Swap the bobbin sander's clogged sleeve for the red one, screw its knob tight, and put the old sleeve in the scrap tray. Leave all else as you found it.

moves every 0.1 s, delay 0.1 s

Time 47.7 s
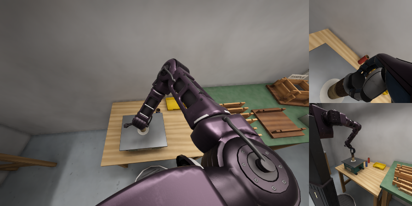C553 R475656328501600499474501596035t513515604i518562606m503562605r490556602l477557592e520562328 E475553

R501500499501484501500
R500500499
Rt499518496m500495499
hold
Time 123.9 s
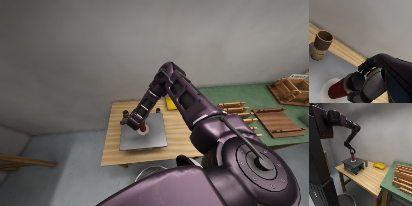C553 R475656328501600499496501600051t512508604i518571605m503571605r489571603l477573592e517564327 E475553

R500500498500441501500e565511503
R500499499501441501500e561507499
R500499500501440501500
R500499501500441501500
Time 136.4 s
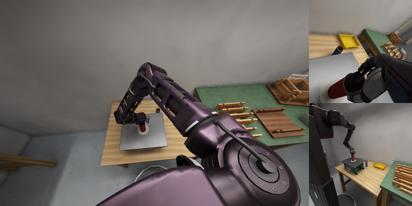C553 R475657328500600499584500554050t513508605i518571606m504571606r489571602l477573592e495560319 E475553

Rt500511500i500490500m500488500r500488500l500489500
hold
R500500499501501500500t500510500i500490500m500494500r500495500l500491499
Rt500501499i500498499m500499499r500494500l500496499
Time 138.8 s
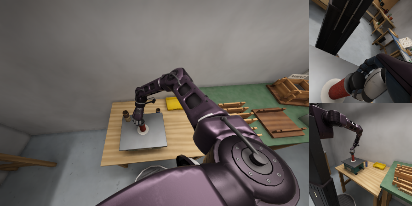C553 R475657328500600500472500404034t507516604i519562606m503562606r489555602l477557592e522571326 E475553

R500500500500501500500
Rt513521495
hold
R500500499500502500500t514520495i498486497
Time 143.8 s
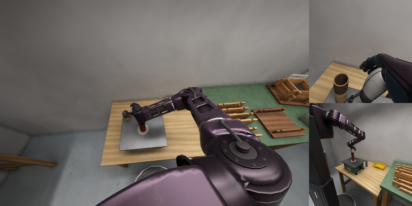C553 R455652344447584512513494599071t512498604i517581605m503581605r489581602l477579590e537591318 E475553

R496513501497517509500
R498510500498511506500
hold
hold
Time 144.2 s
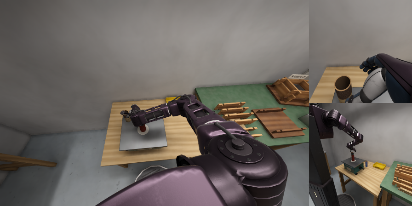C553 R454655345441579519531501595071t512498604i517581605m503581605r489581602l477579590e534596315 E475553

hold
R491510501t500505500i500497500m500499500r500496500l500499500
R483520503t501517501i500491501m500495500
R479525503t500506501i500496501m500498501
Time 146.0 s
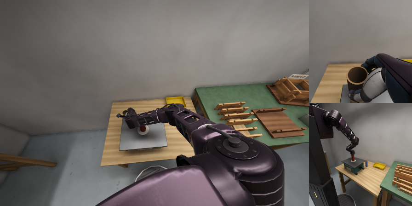C553 R444668348441579519531501595042t513512604i517566605m503566605r489564602l477564592e521603309 E475553

Rt501513498i500494499m500499499
R499497499t501521496i500489499m500495499r500498500l500498500
R500486499500501500500t501518496
R503473501500503500500t501518496i500486498m500493499r500497500l500497500
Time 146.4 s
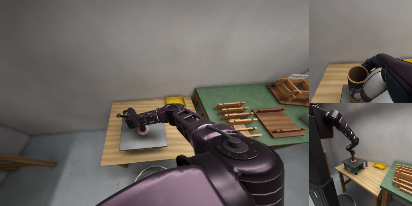C553 R444666348441579519532501595038t512516604i518566605m503567605r489562602l477564592e522603309 E475553

R516471508500505499500r500497500
R530478515500506499500e526487513
R542487522500507499500t502517496e532487511
R546492525500508500500e534488508
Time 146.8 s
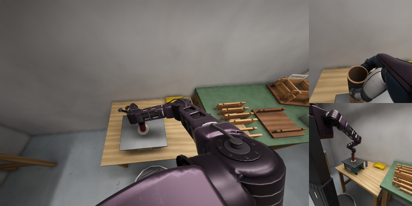C553 R455657354444579524539500592037t512516604i518565605m503566605r489560602l477561592e532598314 E475553

R548495526500508500500e534489505
R548495526500507499500
R548495526500507499500
R548495525499507499500
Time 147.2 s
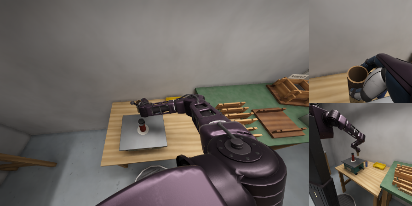C553 R474656365447580529548500588037t513516604i518565605m503565605r489559602l477561592e545594315 E475553

R548495525499508499500e528487501
R548495525500508499500e525486501
R548495526500508499500e524486500
R548494526500507499500e523487499
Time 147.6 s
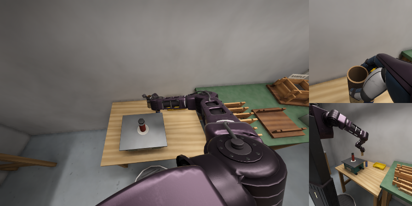C553 R493654375451580534557501582037t513516604i518565605m503565605r489559602l477561592e555589315 E475553

R547494526500507499500e520488498
R548495526500508499500e517489498
R548495526500508499500
R548495525500508499500
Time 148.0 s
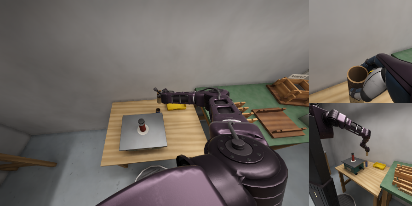C553 R512652386455581538565500576037t513516604i518565605m503565605r489559602l477561592e562584314 E475553

R548494526500507499500
R548494526500507500500
R548494526500508500500e505491501
R548494526500508499500
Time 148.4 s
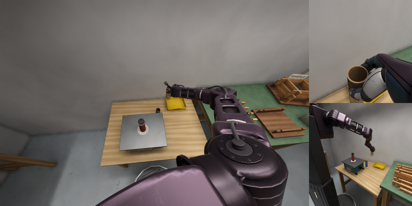C553 R532650397459581542572501569037t513516604i518565605m503565605r489559602l477561592e566582314 E475553

R547494525499508499500
R544494524499507499500
R530495515500505499500
hold
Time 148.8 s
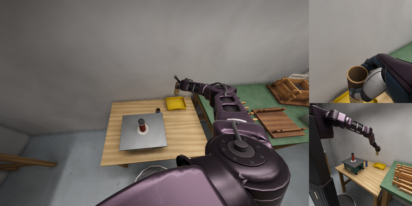C553 R549649406464582544578501562037t513516604i518565605m503565605r489559602l477561592e564580315 E475553

R500499499
hold
hold
R499500499
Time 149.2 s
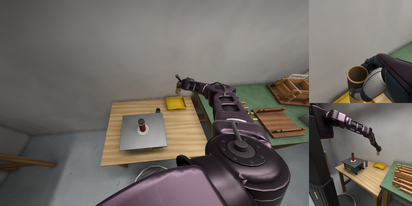C553 R549649406465582545579500562037t513516604i518565605m503565605r489559602l477561592e564580315 E475553

R500504499e500503501
R500509498e500508501
R499514498e501514500
R499518498e500520500
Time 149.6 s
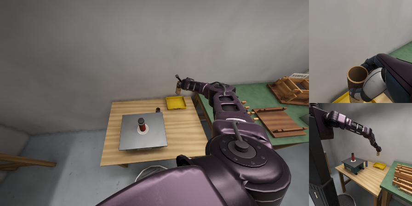C553 R550649406465582545579500562037t513516604i518565605m503565605r489559602l477561592e564580316 E475553

R499523499e498524500
R499527499e496527500
R499527499e497526500
R500525498e499526500
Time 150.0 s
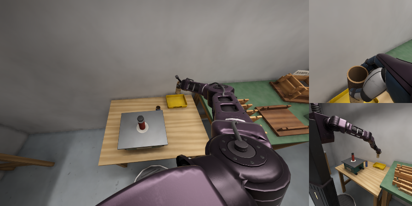C553 R549650406465582545579500562037t513516604i518565605m503565605r489559602l477561592e562580316 E475553

R500521499e501522500
R500522498e500524500
R499521499e500523500
R500522499e500524500
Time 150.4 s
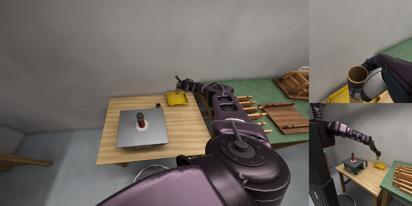C553 R549650406465582545579500562037t513516604i518565605m503565605r489559602l477561592e563581316 E475553

R500522499e500524500
R500523498e499524500
R499520498e500522500
R499518499e501520500
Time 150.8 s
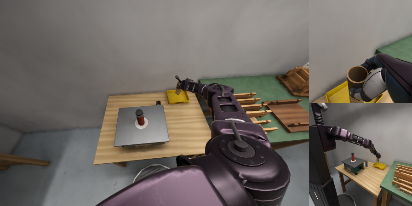C553 R549650406465582545579500562037t513516604i518565605m503565605r489559602l477561592e562580316 E475553

R499520499e501522500
R500524499e499525500
R500524499e499525500
R499522499e500523500
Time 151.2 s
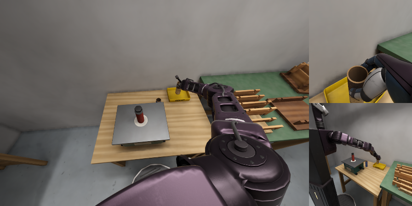C553 R550650406465582545579500562037t513516604i518565605m503565605r489559602l477561592e562581316 E475553

R499522498e501523500
R499522498e501523500
R500524498e499525500
R500521499e499523500
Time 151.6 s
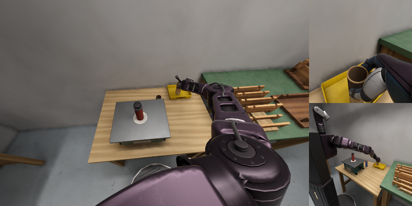C553 R549650406465582545579500562037t513516604i518565605m503565605r489559602l477561592e563581316 E475553

R499519499e500521500
R499518499e502520500
R500516499e504520500
R500511499e503515500
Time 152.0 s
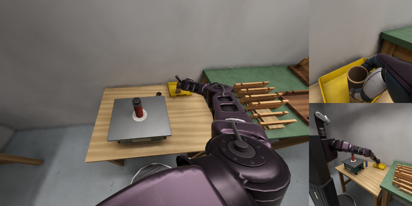C553 R550649406465582545579500562037t513516604i518565605m503565605r489559602l477561592e563580316 E475553

R499505499e501508500
hold
hold
R499502499
hold
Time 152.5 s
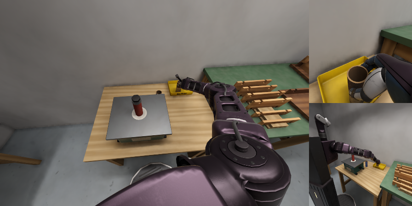C553 R550648407465582545579500562037t513516604i518565605m503565605r489559602l477561592e564580316 E475553

hold
Rt501513498i499490498m501496499
Rt500504500i499496500m500498500
Rt500499500i500501500m500501500r500501500l500501500
R499501499500501501500t500497500i500504500m499504500r500504500l500504500
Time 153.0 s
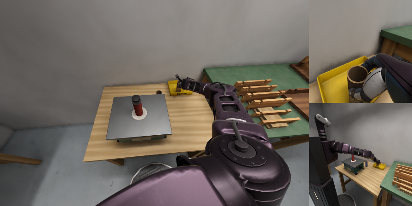C553 R550648407465582545579500562039t513514605i518566605m503565605r489559602l477561592e564580316 E475553

Rt500496500i501505500m500506500r500506500l500506500
R500498498t500483499i500517499m500516500r500515501l500519497
R504489493t500477499i500521499m500520500r500523501l499523494
R508478488t499481499m500516500r500520500
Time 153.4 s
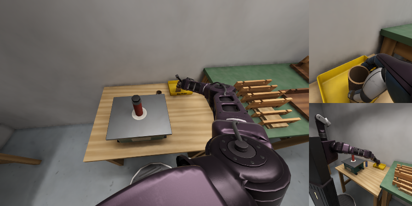C553 R550648406464582545579501561062t513503605i518578606m503577605r489571603l477575591e566579315 E475553

R512471485500499500500
R512470483i500501500r500507499
R512470484
R511467484
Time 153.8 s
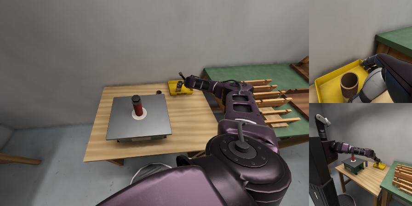C553 R554638400464582545579500561081t513489603i518590604m503589605r489589602l476588586e578571310 E475553

R511463485
R511460484
R511458485
R510460486500499499500
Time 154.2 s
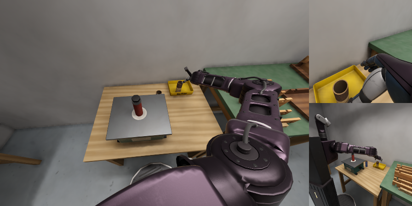C553 R559623395464582545579500561081t512489603i518589604m503589605r489590602l476588586e587563303 E475553

R506473491
hold
hold
hold
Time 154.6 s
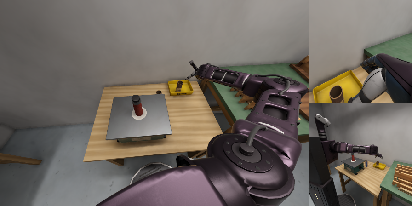C553 R561614392465582545578500562081t512489603i518589604m503589605r489590602l476588586e590560301 E475553

R499500499
hold
hold
hold
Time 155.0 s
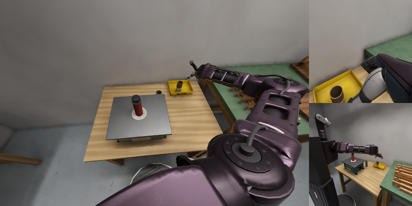C553 R561614392465582545578500562081t512489603i518589604m503589605r489590602l476588586e590560301 E475553

hold
hold
hold
hold
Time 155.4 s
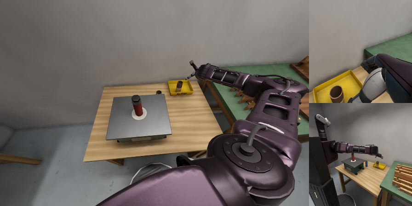C553 R561615392465582545578500562081t512489603i518589604m503589605r489590602l476588586e590560301 E475553

hold
hold
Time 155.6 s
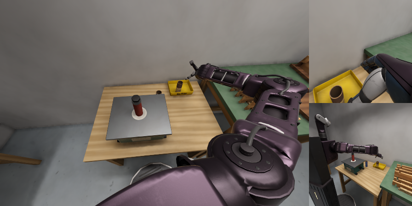C553 R561615392465582545578500562081t512489603i518589604m503589605r489590602l476588586e590560301 E475553

hold
hold
hold
hold
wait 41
done
